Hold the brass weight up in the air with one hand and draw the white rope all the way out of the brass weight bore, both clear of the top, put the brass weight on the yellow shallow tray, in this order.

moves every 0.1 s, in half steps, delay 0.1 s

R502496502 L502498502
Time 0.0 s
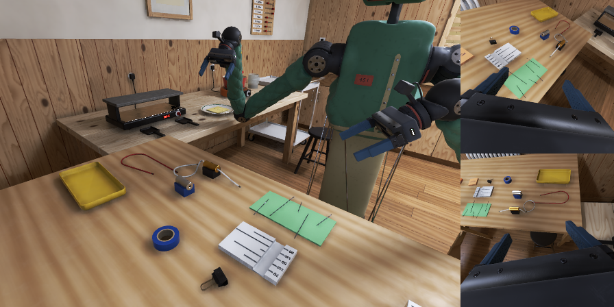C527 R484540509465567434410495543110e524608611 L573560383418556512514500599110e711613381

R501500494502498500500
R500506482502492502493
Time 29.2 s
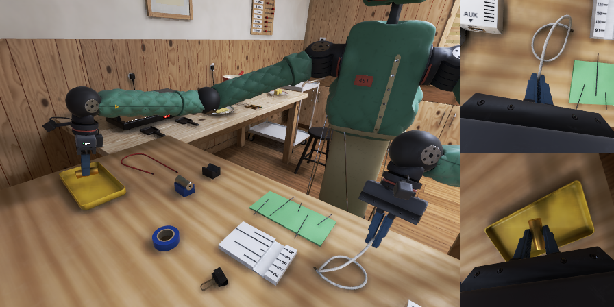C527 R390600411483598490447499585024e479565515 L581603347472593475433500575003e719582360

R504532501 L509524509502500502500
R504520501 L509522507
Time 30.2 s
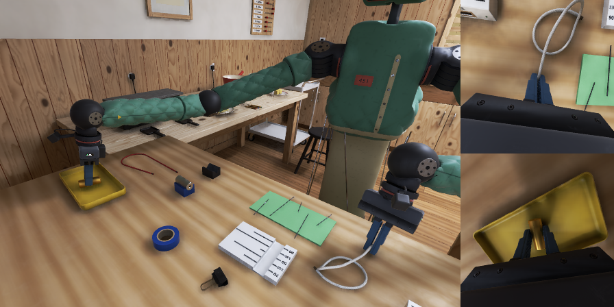C527 R391608411483598489448500585024e480568515 L583610349471593475433499575003e722586362

hold
hold
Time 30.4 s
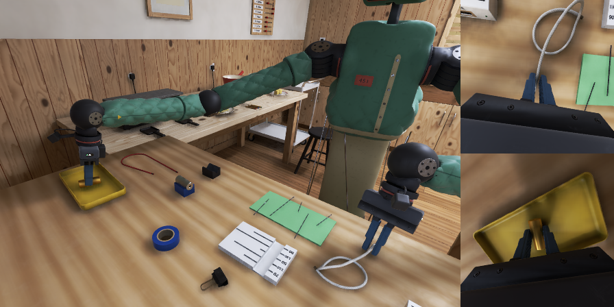C527 R391608411483598489448500585032e480568515 L583610349472593475433499575020e722586362

hold
R504494501
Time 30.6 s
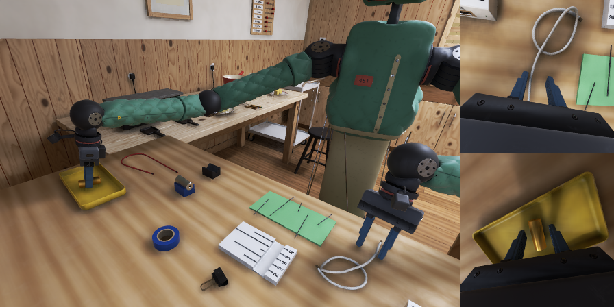C527 R390609411483598489448500585046e480568515 L583611349472593476433499575036e722586362

R504488501 L504490501
R506478503 L506480503
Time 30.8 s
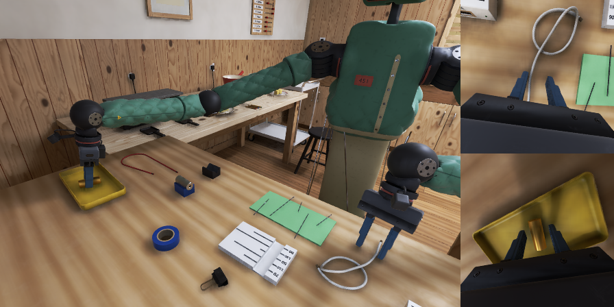C527 R391609411483598489448500585046e480568515 L583610349472593476433499575036e722586362

R509462505e503496477 L509462507
R511444507 L514444510
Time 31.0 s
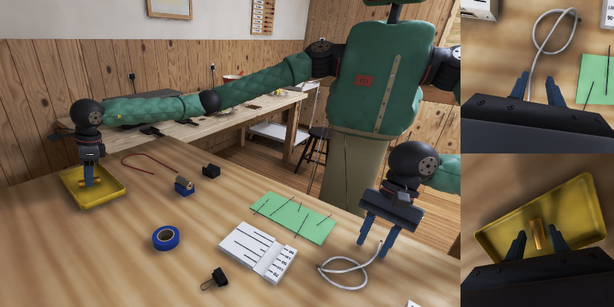C527 R391607411483598489448500585046e480568516 L583609349472593476433499575036e722585362

R515428508 L518426514
R518410512 L521414517
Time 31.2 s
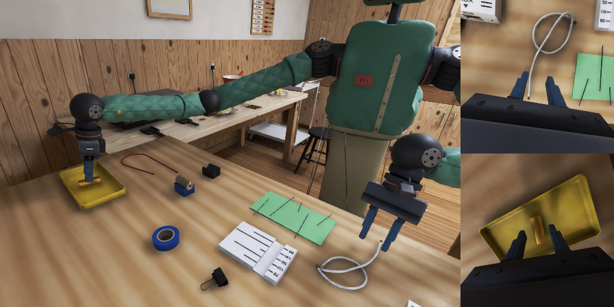C527 R392603411483598489448500585046e480567516 L584604350471593475433499575036e723583361

R518410512 L521414517
R515418510 L518420516
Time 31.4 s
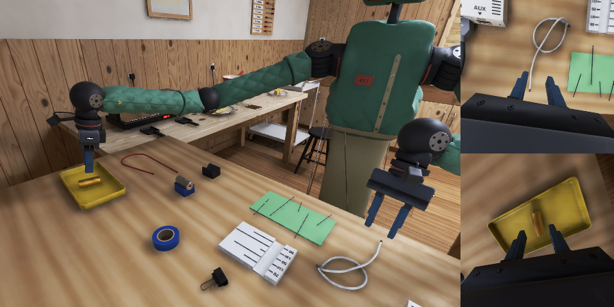C527 R393594413482598489448500585046e478565518 L586595352471593475433499575036e723580359

R513436506 L514436510
R511454505 L511454509
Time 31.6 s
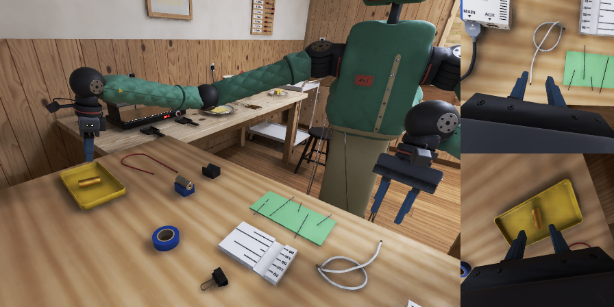C527 R395585414482598489448500585046e477562519 L588587353471593475433499574036e723577358

R507472505 L507474505
R505486503 L505486503
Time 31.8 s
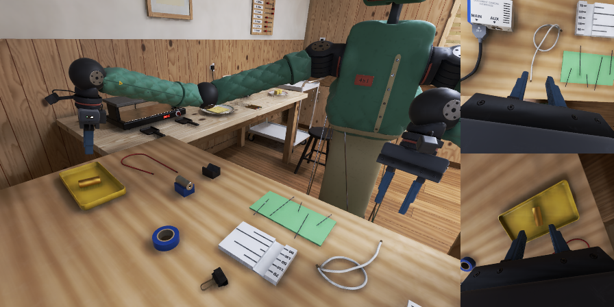C527 R396581414483598489448500585046e477560519 L589582354471593475433499575036e723575357

hold
hold
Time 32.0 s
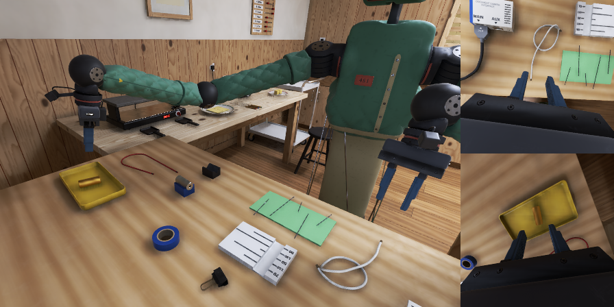C527 R396579414483598489448500585046e477560520 L589581354472593476433499575036e722574357

hold
hold
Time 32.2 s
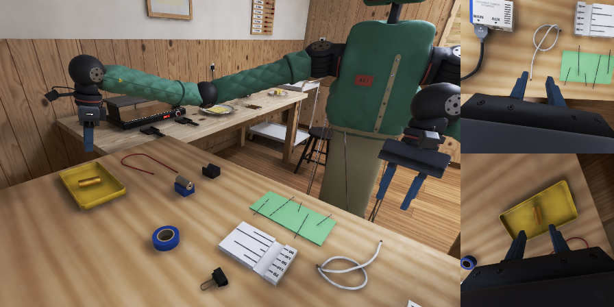C527 R396579414483598489448500585046e477560520 L589581354472593476433499575036e722574357

hold
hold
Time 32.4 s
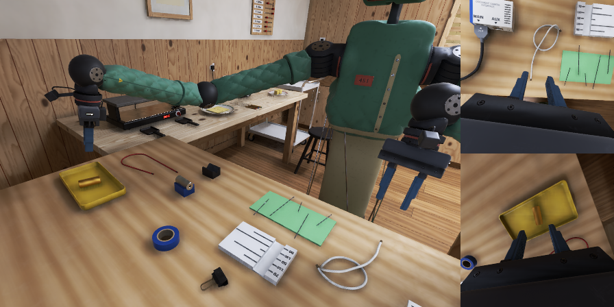C527 R396579414483598489448500585046e477560520 L589581354472593476433499575036e722574357

hold
hold
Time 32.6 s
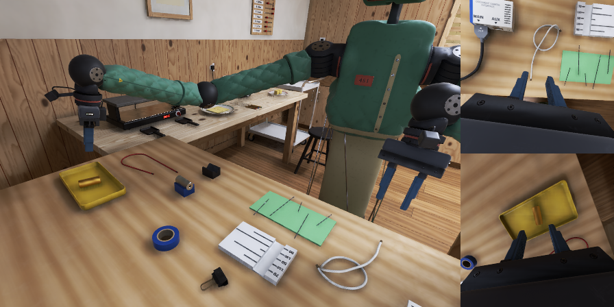C527 R396579414483598489448500585046e477560520 L589581354472593476433499575036e722574357

hold
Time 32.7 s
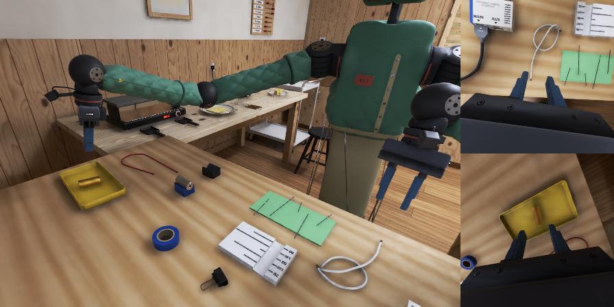C527 R396579414483598489448500585046e477560520 L589581354472593476433499575036e722574357

hold
hold
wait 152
done
